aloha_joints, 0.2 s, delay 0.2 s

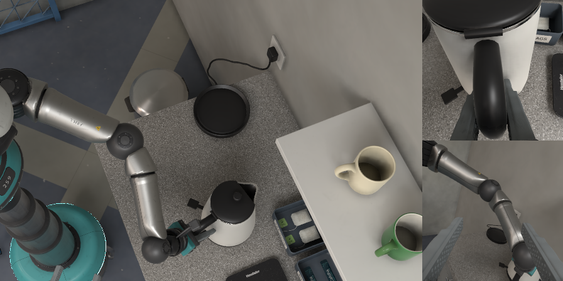R joints 33 47 -4 100 -43 88 -67, 354 -138 1355, -12 99 -8, 97 13 22, 80. L joints 79 9 -104 63 -132 93 121, 552 136 1067, 36 60 -72, 86 -52 -1, 24. Torso joints 441. Camera 671 -238 2689, -12 35 -93, 92 38 3
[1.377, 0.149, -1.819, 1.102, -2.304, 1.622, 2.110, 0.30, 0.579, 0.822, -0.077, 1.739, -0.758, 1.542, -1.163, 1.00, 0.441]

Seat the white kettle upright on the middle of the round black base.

[1.424, 0.341, -1.851, 1.354, -2.313, 1.698, 2.208, 0.01, 0.570, 0.824, -0.072, 1.744, -0.757, 1.541, -1.167, 1.00, 0.442]
